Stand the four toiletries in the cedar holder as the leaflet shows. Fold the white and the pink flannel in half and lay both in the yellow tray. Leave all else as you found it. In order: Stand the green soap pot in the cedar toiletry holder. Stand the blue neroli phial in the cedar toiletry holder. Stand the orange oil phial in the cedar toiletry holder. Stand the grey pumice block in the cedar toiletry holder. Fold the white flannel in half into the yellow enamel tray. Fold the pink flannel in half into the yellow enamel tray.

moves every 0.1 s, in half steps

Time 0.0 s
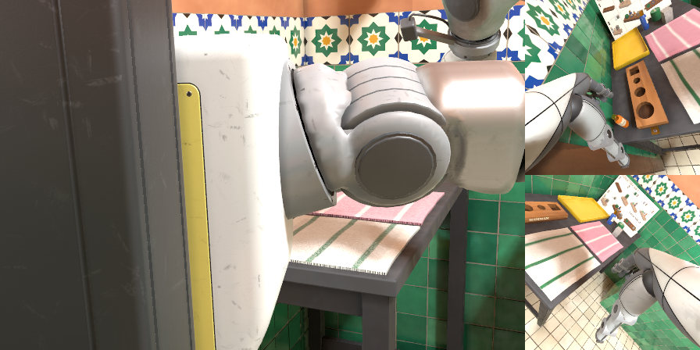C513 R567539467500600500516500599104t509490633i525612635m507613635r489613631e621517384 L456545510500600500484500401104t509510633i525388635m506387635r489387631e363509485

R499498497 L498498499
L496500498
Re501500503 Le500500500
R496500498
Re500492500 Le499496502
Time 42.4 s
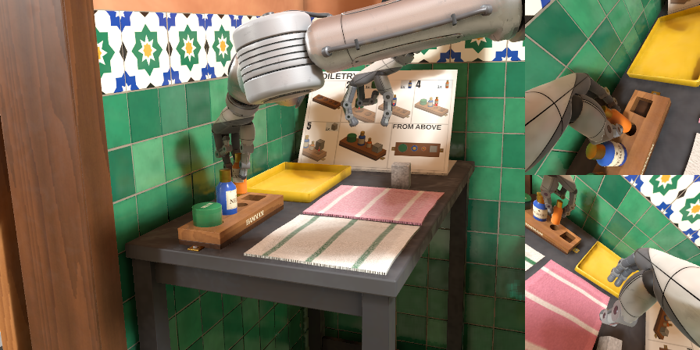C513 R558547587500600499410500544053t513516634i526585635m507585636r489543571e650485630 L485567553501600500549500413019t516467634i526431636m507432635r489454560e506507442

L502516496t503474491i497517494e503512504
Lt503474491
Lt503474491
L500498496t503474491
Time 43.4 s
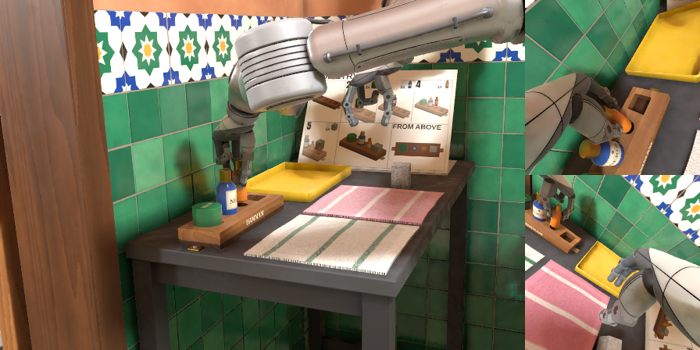C513 R558547587500600499410500544053t513516634i526585635m507585636r489543571e650486630 L485569552500600500549500413019t516467634i526431636m507432635r489454560e506508441

Lt503474491
Lt503474491m499510496
L501502498503500499500t503474491
L502508496505500498500t503474491
L500512496t503474491
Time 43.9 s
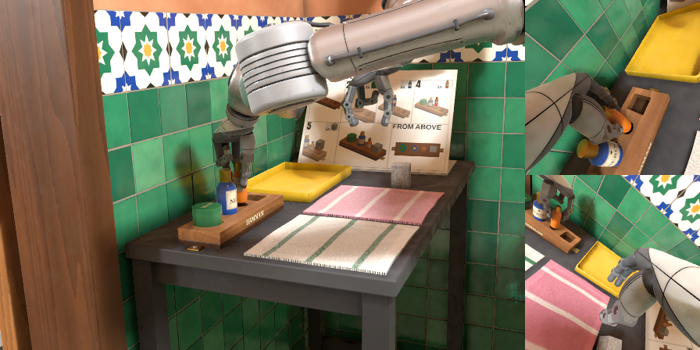C513 R558547587500600499410500544053t513516634i526585635m507585636r489543571e650486630 L485571552501600502549502413019t516467634i526431636m506432635r489454560e506510441

L500514496t503474491
L501516498t503474491
L503520499t503474491
L502522496t503474491
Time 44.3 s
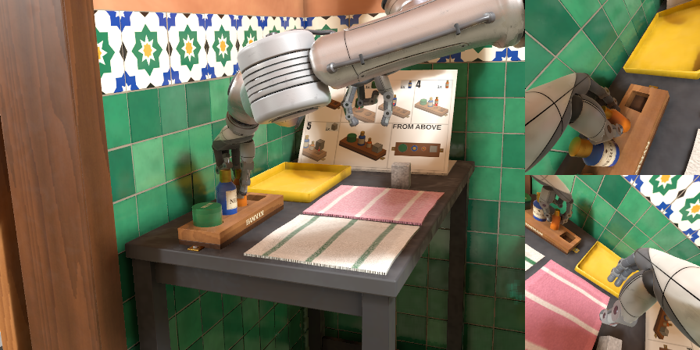C513 R558547587500600499410500544053t513516634i526585635m507585636r489543571e650486630 L485575553501600502549502413019t516467634i526431636m506432635r489454560e507512441

L502522496t503474491
L502514496t503474491
Lt503474491
Lt503474491
Lt503474491
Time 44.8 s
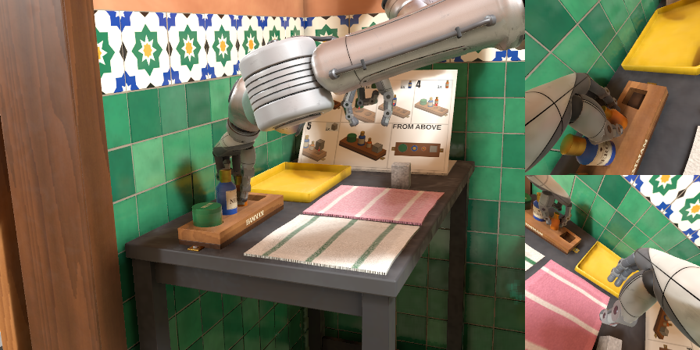C513 R558547587500600499410500544053t513516634i526585635m507585636r489543571e650486630 L485577552501600502549502413019t516467634i526432636m506432635r489454560e508514441

Lt503474491
Lt503475491
L501498498t503475491
Lt503475491
Lt503475491
L501498498t503475491
Lt503475491i497518494
Lt503475491
R506504501t500498500i500503500m500503500 Lt501487496i499509497m500505498
R517514511500498500500 Lt500499500i500499500m500500501
R533530523500496500500i500502500 L503496499t500501500m500499500
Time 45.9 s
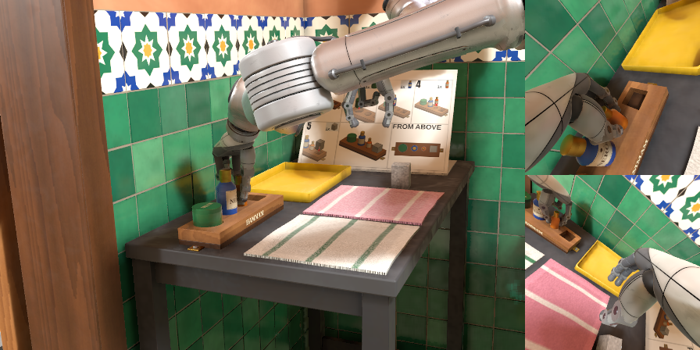C513 R559548588500600499410500543057t513515634i526587636m507587636r489543571e652486630 L485577553501600502549502413021t515469634i527431636m506432635r489454560e508514441

R549544536502494501500
R558554545502492501500 L503494499i500499500m500499500
R563560548500492500500 L502492496t500500499m500499500
R561560547500492500500 L500482496t499504500i499495500m500495500r500500501
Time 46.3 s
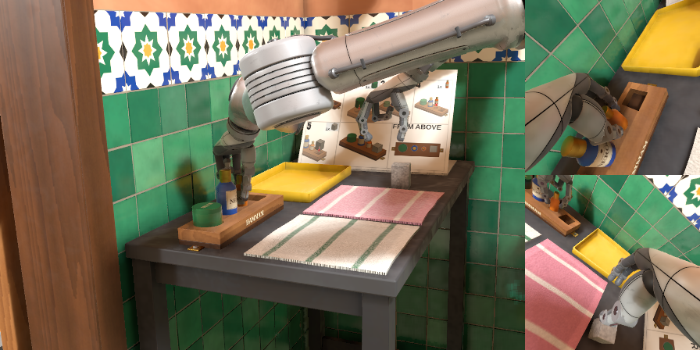C513 R570559597500600500408500538058t513514634i526588635m507588636r489543571e667484629 L485576553501600502549502413024t515470634i526429636m506430635r489454560e507514441

R557556542500492500500 L500464496t499508500i499492500m500492500r500502505
R547544535503494499500 L500442496m500492500r500503507
R535532524503496499500 L501424494m500496500r500502507
R520518514500498500500 L499414479500498500500t500501500i500499499r500501506e487444482
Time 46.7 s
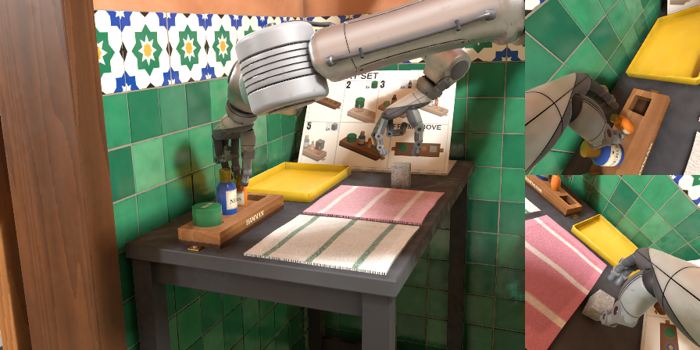C513 R579568604500600501406500534058t513514634i526588635m507588636r489543571e676481627 L485569552501600503549502413039t514477634i526422636m506422635r489456566e506508440

R509506505 L502416456500494500500e487444460
L500432428500490500500
L502452407498488499500r500500501
L501472395498486499500
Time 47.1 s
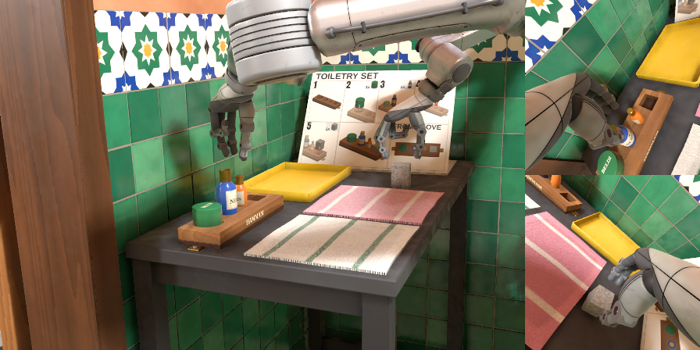C513 R581570606500600500406500534058t513514634i526588635m507588636r489543571e677481627 L485552540500600503554502416040t514477634i526421635m506422635r489457571e504499427

L501490391498486499500
L501500388498488499500
L501502388498488499500e518486402
L503504387499488497500e523484406
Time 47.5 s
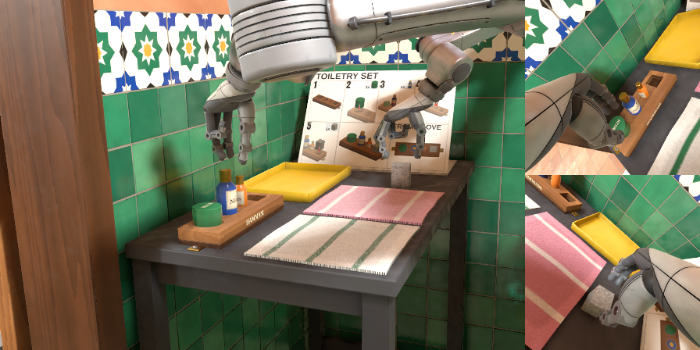C513 R581570606500600500406500534058t513514634i526588635m507588636r489543571e677481627 L485551518499600502561502421040t514477634i526421635m506422635r489457571e506497407

L501504386498486499500e528480404
L501504386496486498500
L501504388498488499500
L502504389498488499500
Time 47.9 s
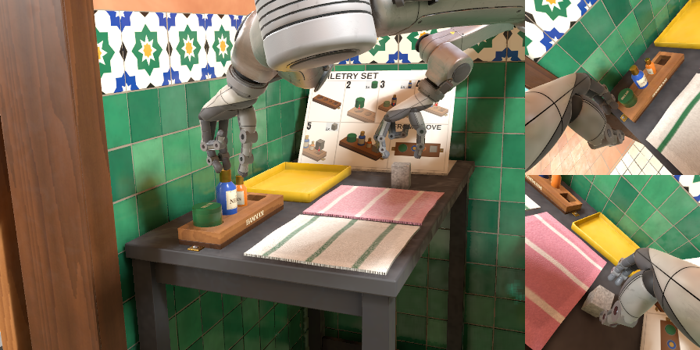C513 R581570606500600500406500534058t513514634i526588635m507588636r489543571e677481627 L485552496500600502568501427040t514477634i526421635m506422635r489457571e513493387

L502504389498488499500
R501498498 L502502389498486499500
L501502391498486499500
L501502397498488499500
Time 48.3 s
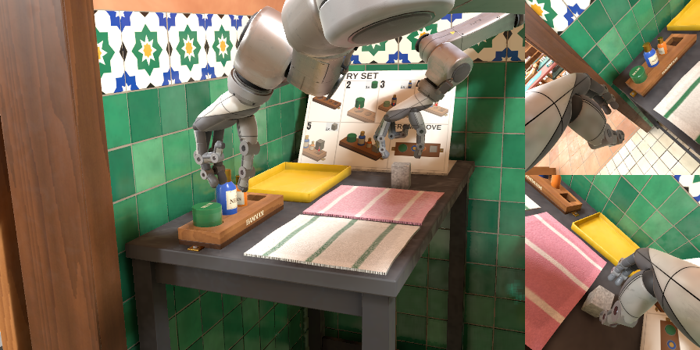C513 R581570606500600500406500534058t513514634i526588635m507588636r489543571e677481627 L485552473499600501575501434040t514477634i526421635m506422635r489457571e524487369

L501502409498490499500
L501502431498492499500
L501500453
L501500476500498500500
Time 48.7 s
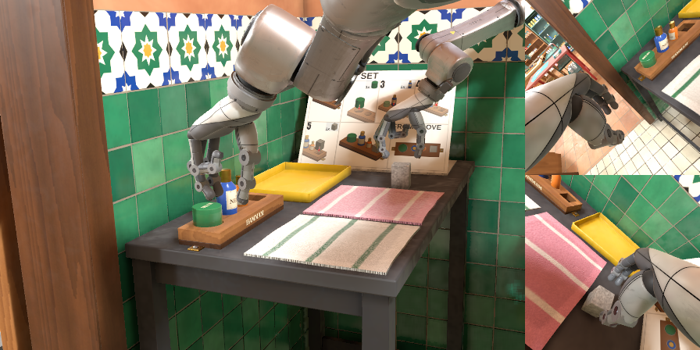C513 R581570606500600500406500534058t513514634i526588635m507588636r489543571e677481627 L485553458500600500578500438040t514477634i526421635m506422635r489457571e533480360

L501498489500498500500
hold
hold
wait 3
L502500501
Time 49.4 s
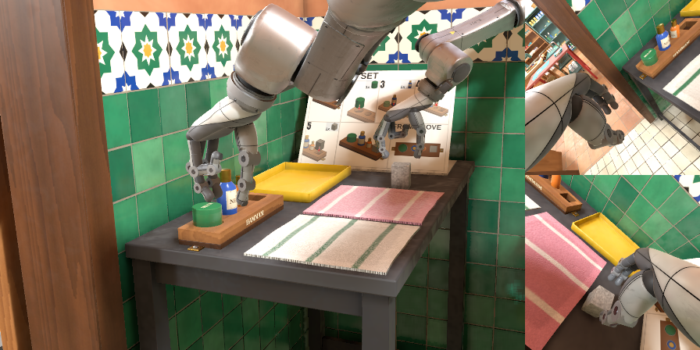C513 R580570606500600500406500534058t513514634i526588635m507588636r489543571e677481627 L485553457500600500579500439040t514477634i526421635m506422635r489457571e534480359

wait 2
L503498499
hold
R501500498
R503512499
